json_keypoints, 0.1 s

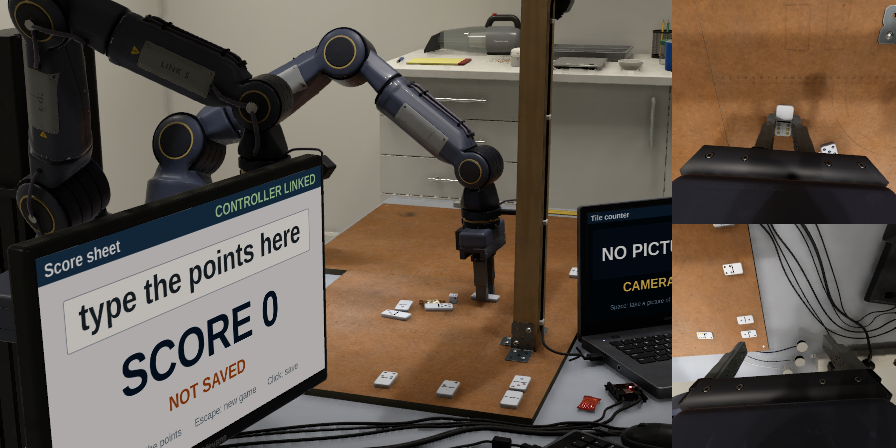R 445 -291 199, 0 0 -100, 0 -100 0, 110. L 619 230 15, 7 0 -100, -9 -100 0, 23. Camera 1062 -1604 647, -35 90 -26, 93 36 -2
{"right": {"points": [445.7, -291.3, 318.7, 445.5, -226.2, 198.7, 445.5, -356.2, 198.7]}, "left": {"points": [611.3, 230.8, 134.3, 617.6, 209.2, 14.5, 621.4, 251.6, 14.7]}}

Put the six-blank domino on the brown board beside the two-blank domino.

{"right": {"points": [445.6, -291.2, 318.7, 445.5, -226.2, 198.7, 445.5, -356.2, 198.7]}, "left": {"points": [611.3, 229.6, 147.9, 618.1, 212.4, 28.2, 621.1, 245.9, 28.3]}}
